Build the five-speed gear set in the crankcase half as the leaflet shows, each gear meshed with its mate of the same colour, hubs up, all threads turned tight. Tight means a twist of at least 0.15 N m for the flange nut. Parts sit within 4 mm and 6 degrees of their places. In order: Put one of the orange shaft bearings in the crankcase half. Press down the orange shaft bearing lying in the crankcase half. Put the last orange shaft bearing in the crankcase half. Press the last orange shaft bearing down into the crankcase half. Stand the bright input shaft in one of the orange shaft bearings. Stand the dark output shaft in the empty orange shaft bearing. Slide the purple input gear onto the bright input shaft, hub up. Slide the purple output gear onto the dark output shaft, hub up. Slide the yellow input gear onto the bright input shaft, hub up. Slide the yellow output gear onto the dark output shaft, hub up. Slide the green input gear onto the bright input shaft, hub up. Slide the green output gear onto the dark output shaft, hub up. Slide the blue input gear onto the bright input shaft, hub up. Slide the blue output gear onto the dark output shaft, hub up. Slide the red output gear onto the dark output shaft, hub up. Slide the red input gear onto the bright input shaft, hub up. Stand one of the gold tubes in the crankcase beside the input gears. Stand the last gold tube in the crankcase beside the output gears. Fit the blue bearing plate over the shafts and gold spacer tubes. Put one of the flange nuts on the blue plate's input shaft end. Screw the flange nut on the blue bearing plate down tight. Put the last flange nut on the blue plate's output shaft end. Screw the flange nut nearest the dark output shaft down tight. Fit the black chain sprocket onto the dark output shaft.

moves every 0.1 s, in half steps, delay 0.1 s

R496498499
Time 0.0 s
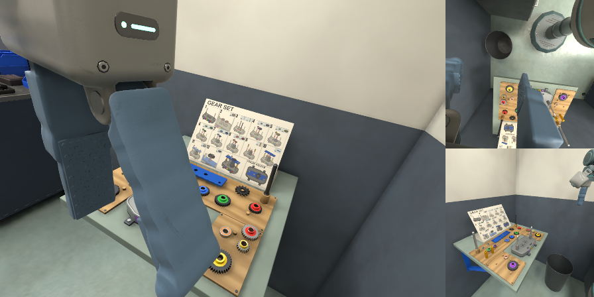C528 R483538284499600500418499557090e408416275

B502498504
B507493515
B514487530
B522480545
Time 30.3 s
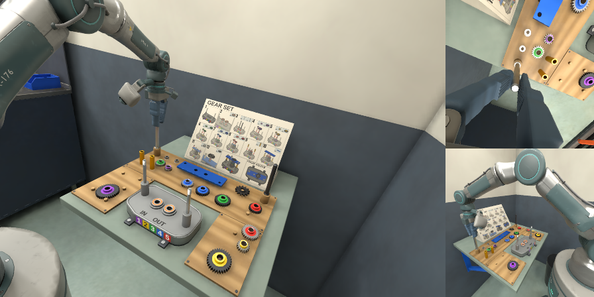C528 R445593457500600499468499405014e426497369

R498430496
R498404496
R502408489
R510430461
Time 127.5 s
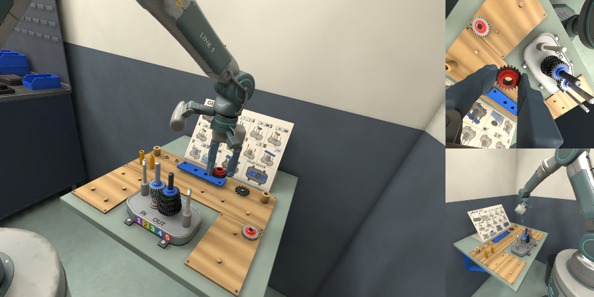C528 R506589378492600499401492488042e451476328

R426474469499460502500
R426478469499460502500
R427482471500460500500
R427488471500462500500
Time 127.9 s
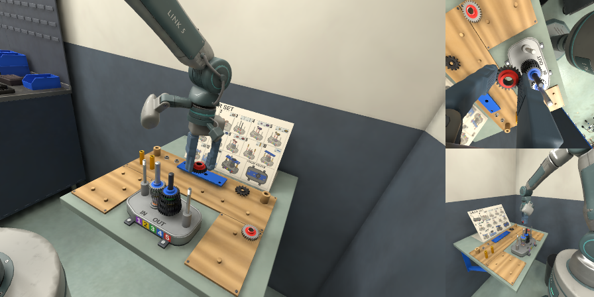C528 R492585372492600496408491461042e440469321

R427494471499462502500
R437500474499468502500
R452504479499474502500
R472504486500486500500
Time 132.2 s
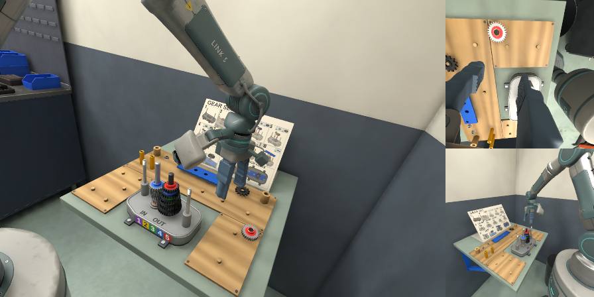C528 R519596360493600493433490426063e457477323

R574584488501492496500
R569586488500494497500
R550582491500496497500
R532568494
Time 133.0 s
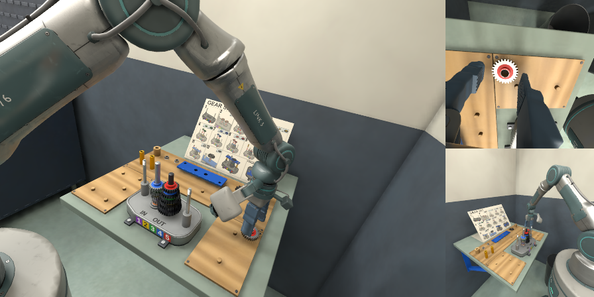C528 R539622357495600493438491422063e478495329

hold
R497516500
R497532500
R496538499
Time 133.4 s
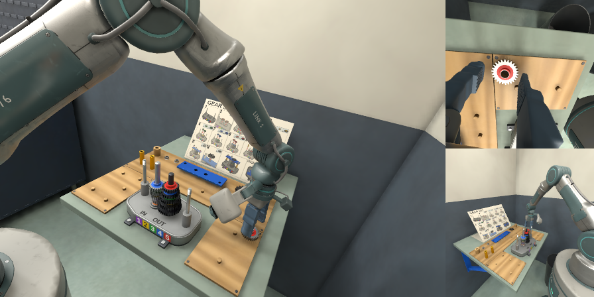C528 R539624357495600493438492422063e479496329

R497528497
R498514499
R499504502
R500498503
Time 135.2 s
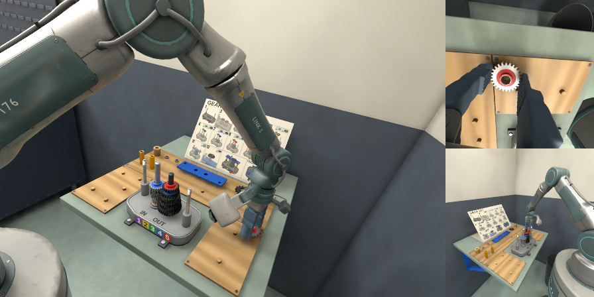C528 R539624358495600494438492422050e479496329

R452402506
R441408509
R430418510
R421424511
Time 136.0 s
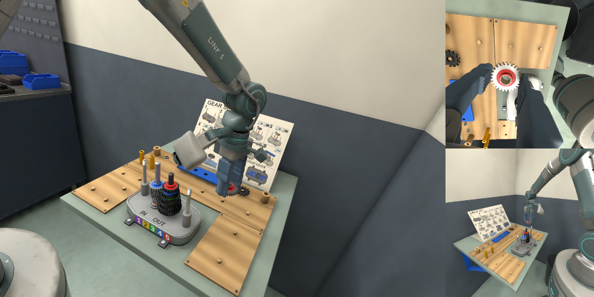C528 R515592362496600494438493422050e452474322

R402456515
R400460516
R398466517
R396474515
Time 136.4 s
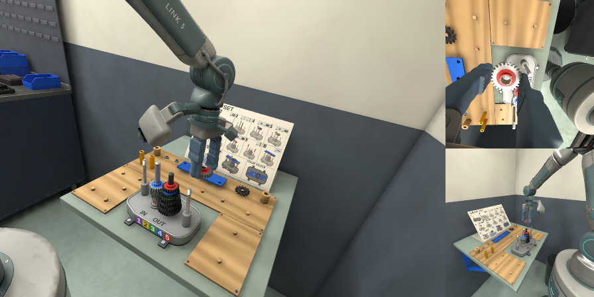C528 R495583365496600493438493422050e437467317

R393484515
R396492515
R412500513
R433506510
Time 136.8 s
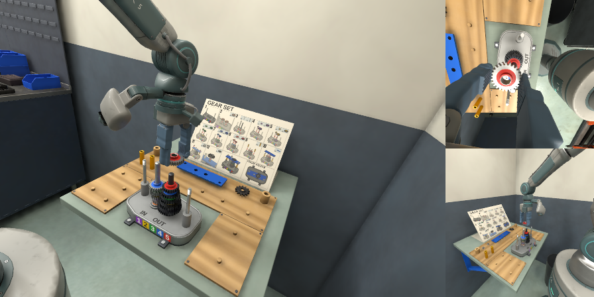C528 R475580369497600493438493422050e425464312

R463506505
R486502501502502501500
hold
hold
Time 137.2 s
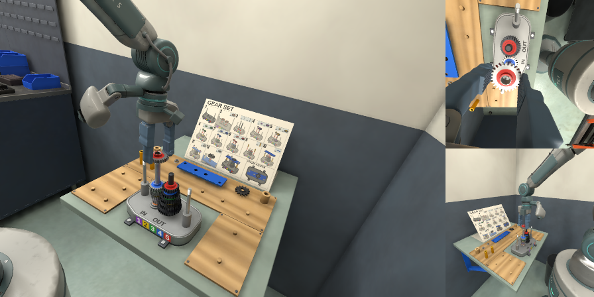C528 R466581370496600493438492422050e422463311

hold
hold
R497506500
R496516499
R497520497
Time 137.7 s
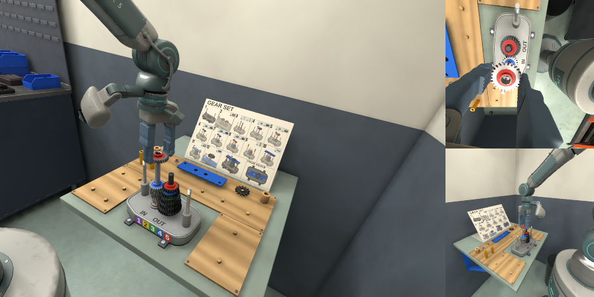C528 R466582370496600494437492422050e423463311

R498522499
R498534499
R498550499
R498554499
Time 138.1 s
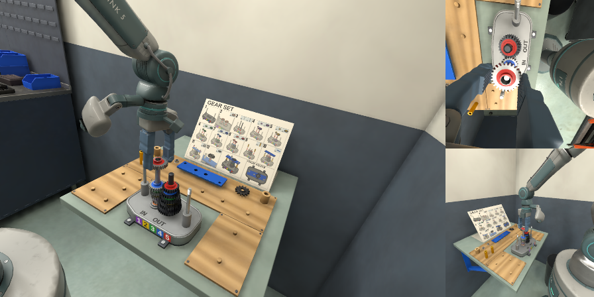C528 R466588370496600494437492422050e425464314

R497548497
R497534497
R497522497
R498516499
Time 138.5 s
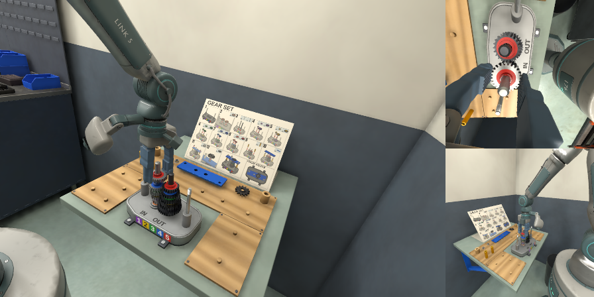C528 R466598370496600494438492422050e429466320

R497514497
R498508499
hold
hold
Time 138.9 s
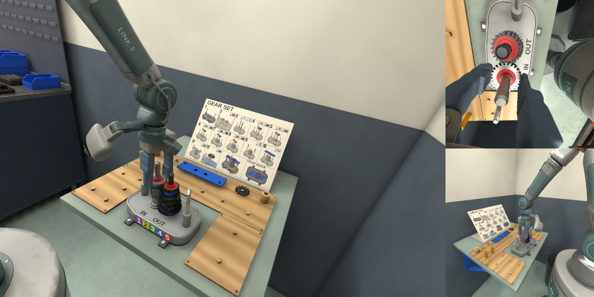C528 R466601370496600494437493422050e430467322

R498498499500500500510
hold
hold
hold
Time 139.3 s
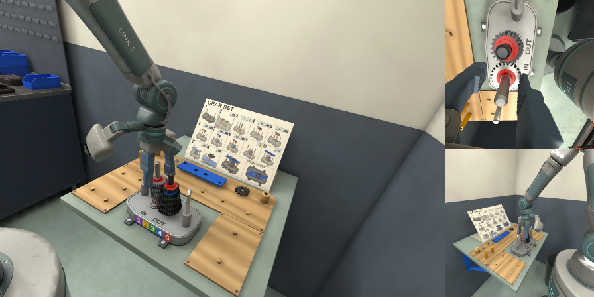C528 R466601370496600494438492422060e431467322

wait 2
R495496496
R494490495
R494464495
R494436498
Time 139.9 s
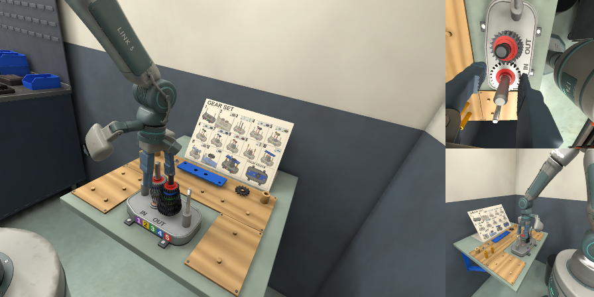C528 R465601370496600494438492422060e430467321

R493412508
R490404520500498500469
R484418545501498498500
R477446565501496498500
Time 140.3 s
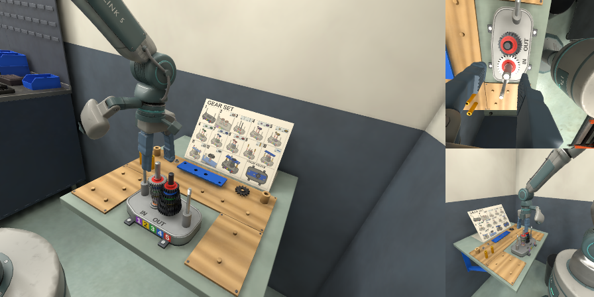C528 R464586372496600494438493422060e424464313

R471484584501496498500
R469514593503496500500
R469538593504496498500
R470550588504496498500
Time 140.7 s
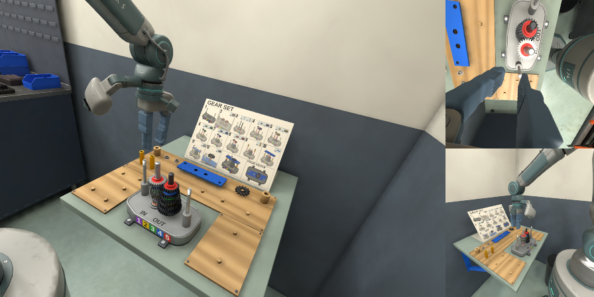C528 R460580387497600495440494421029e424465320

R470558586504496498500
R471562584506496500500
R473566583506496500500
R473568580504496498500
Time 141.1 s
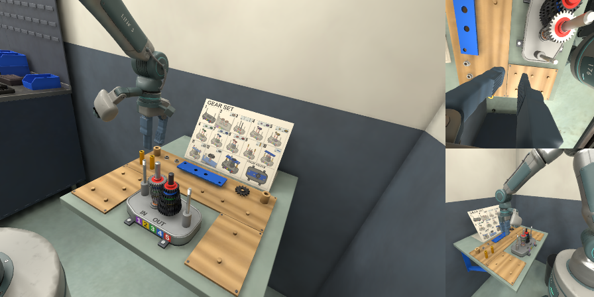C528 R454592405499600496442496419029e426471336

R474570578504496498500
R474568575504496498500
R479558564
R483544549504498498500
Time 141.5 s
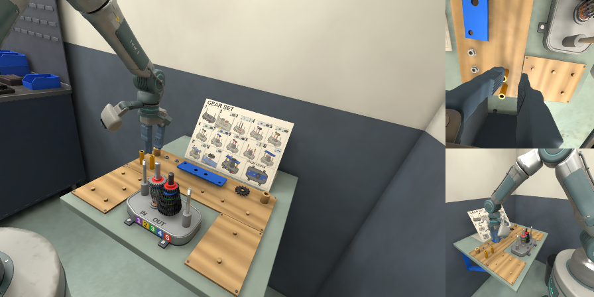C528 R449606422500600497444498417029e427481352

R492522527
R495506509
R498498499
hold
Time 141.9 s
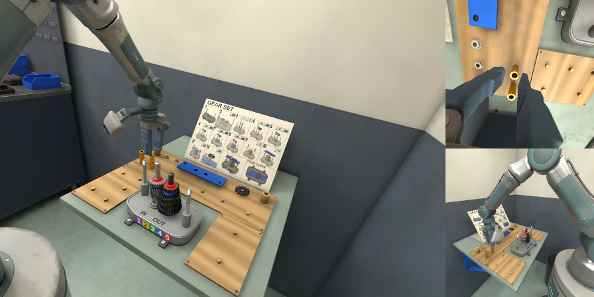C528 R447612429501600499445499417029e427486358

hold
hold
hold
R500510497
R500524497
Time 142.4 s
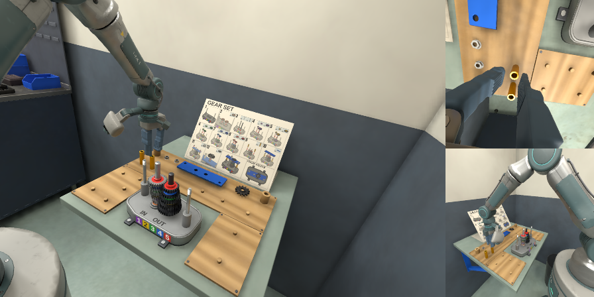C528 R447612429501600499445500417029e427486358

R498534499
R498532499
R497526497
R498518499
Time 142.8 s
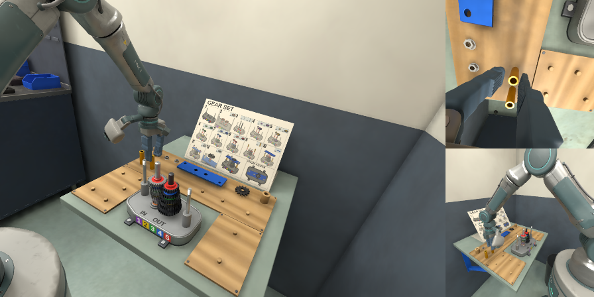C528 R447619429501600499445499417029e428489361

R500508500
R502502501
hold
hold
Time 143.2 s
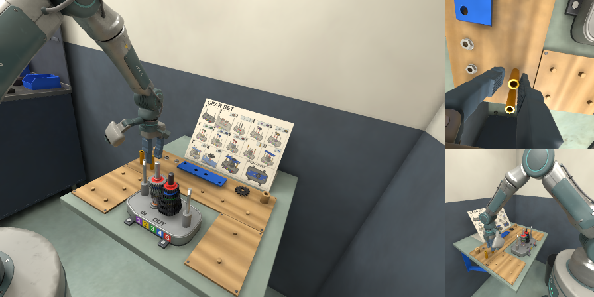C528 R447621429501600499445500417029e429490363

R498498499500500500480
hold
hold
hold
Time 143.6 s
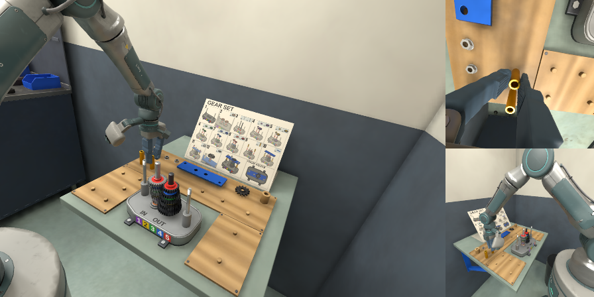C528 R447621429500600499445499417018e429490363

hold
hold
R500464497
R500430497
R501404490
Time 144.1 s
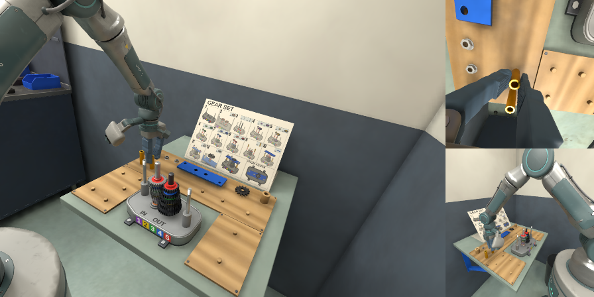C528 R447620429500600499445499417017e428489362

R502400480500498500500
R507402458500496500500
R511410435500494500500
R514420417499494502500
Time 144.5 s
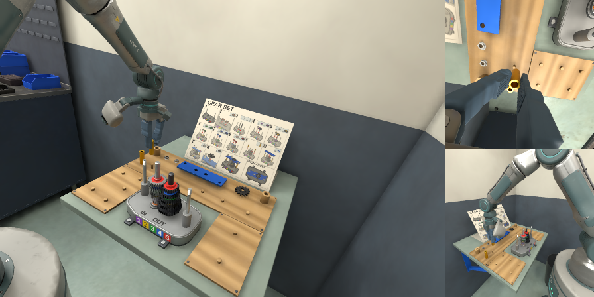C528 R448600425501600500446500416017e426480350

R515430410497494500500
R518438404497492500500
R519446400497492500500
R520454395496492502500
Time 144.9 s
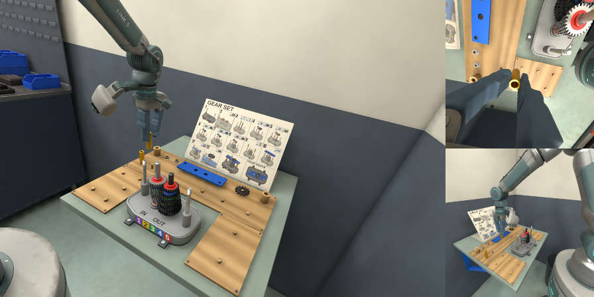C528 R451586408500600500450500413017e424469332

R519464397496492502500
R517478408497494500500
R514490427497496500500
R507498458
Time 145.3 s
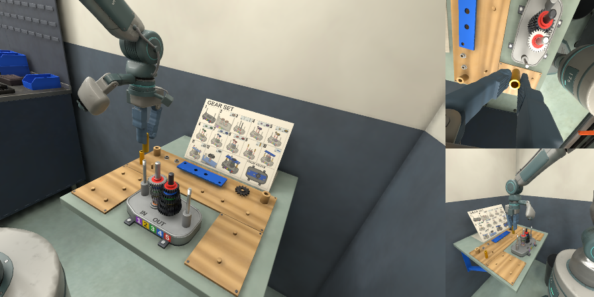C528 R455578388499600499455499411017e421464316

R503500484498498499500
hold
hold
hold
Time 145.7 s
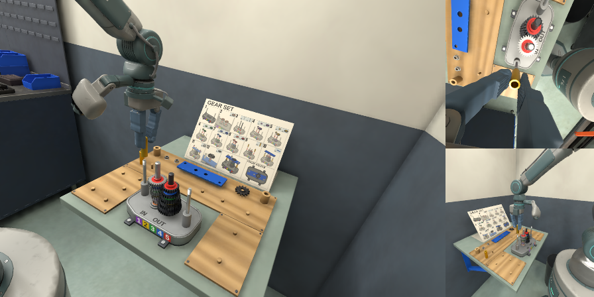C528 R456578383499600498456498410017e420463312

R498508499
R498520499
R498526499
R498528499
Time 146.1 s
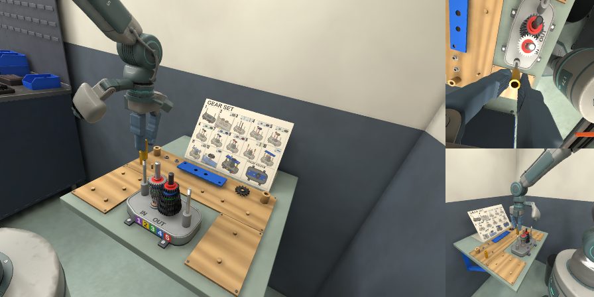C528 R456581383499600498456498410017e420463314

R498544499501500498500
R497564497
R497574497
R498572499
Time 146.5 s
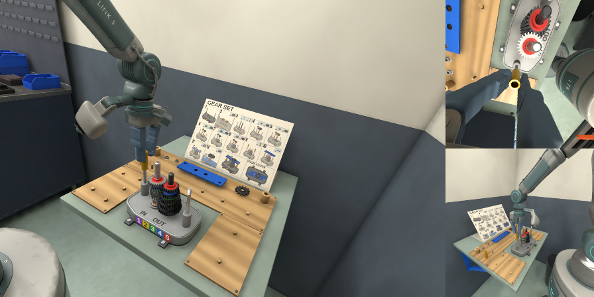C528 R456592383500600498456498410017e423465319

R498556499
R498538496
R498516496
hold
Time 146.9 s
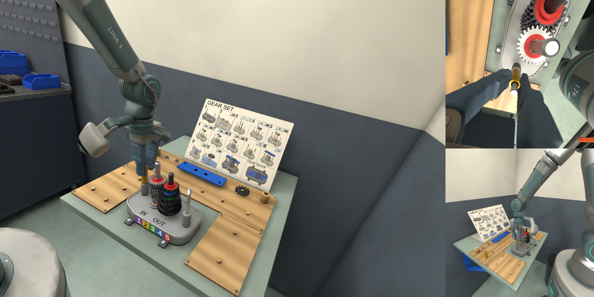C528 R456603383500600498456498410017e427468326

hold
R498498499500500500511
hold
hold
hold
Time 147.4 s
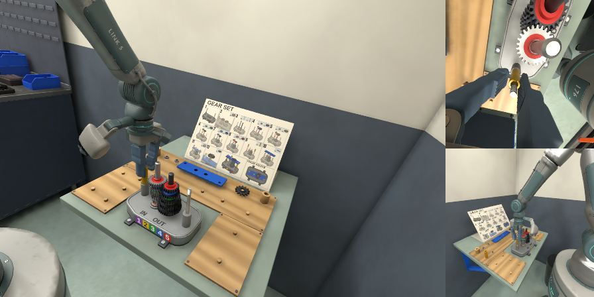C528 R456603383500600498456498410029e427468327

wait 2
R497496495
R495490493
R495464493
R498436496
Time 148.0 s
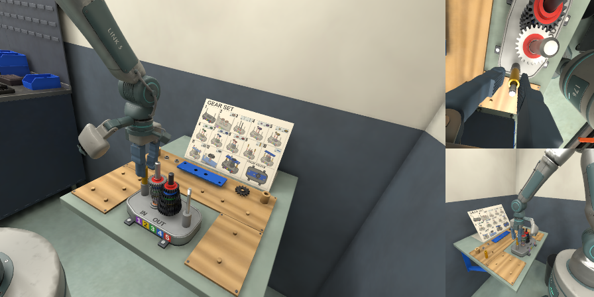C528 R456602382500600498456498410029e427467326

R498414499
R497412500
R495432506
R490460520
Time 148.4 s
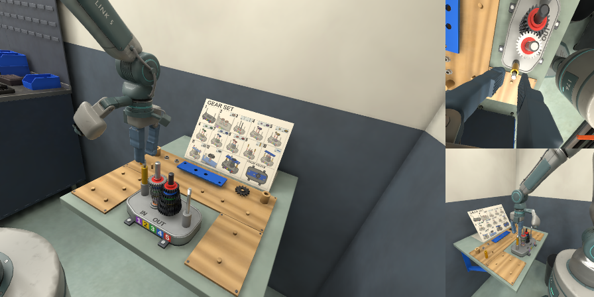C528 R456588382500600499456499410029e422464317

R480498547
R471526570
R464544583
R462548586503500500500
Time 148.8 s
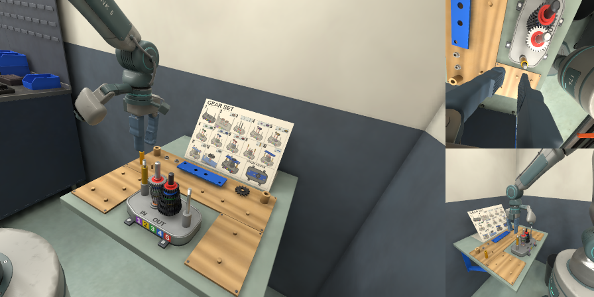C528 R452585391500600498456498410029e422465321

R462552586
R463554585
R463554587
R463554587
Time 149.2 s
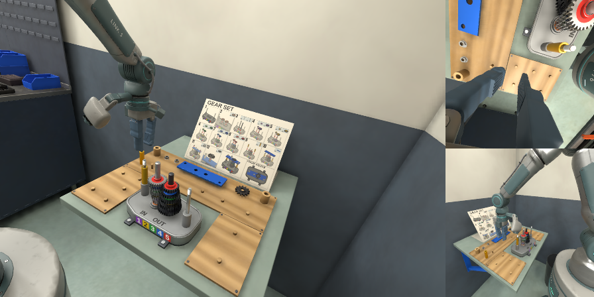C528 R445596409500600498456498410029e423472338

R463554587
R464552583
R468542573
R475530555
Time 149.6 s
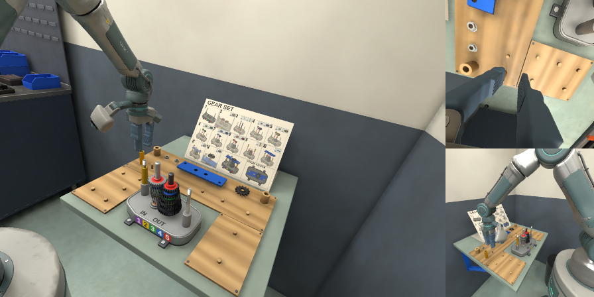C528 R438608426500600498456498410029e423482355

R486514531
hold
R500498500503500500500
hold
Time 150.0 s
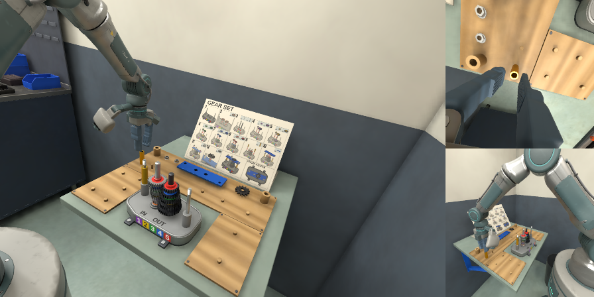C528 R435612434500600498456499410029e422488361

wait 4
R500496497
hold
hold
hold
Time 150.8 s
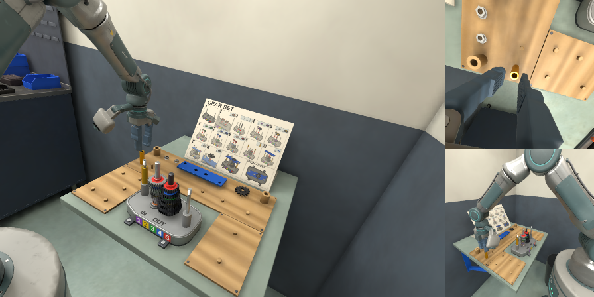C528 R435612434500600499456500410029e422487361

R500512497
R500524497
R500534497
R498532499
R498528499
